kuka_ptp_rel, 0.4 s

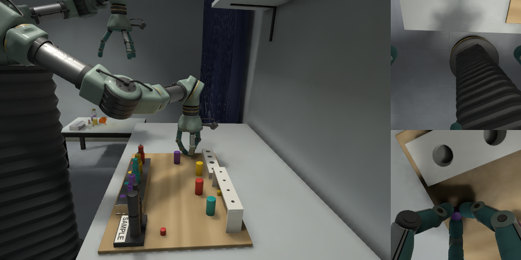R joints 49 36 -45 67 90 -112 -132, 567 -357 26, 0 0 -100, -99 -11 0, 10, tips 0 -12 147, 11 7 147, -12 7 147. L joints 106 10 -85 92 -114 119 -46, 452 -25 361, 0 0 -100, 0 -100 0, 142, tips 0 82 147, 71 -41 147, -71 -41 147. Torso joints 481. Base. Camera 76 -1011 400, 58 74 -33, 79 -61 4

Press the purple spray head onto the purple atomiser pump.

R: PTP_REL {A1 0.30, A2 0.53, A3 -0.09, A4 1.15, A5 1.08, A6 -1.13, A7 1.17}
R: GRIP(0.0)
R: SET_thumb({thumb_x 0.0, thumb_y 8.6, thumb_z -5.3})
R: SET_index({index_x -11.4, index_y -6.7, index_z -7.8})
R: SET_middle({middle_x 11.7, middle_y -6.5, middle_z -6.7})
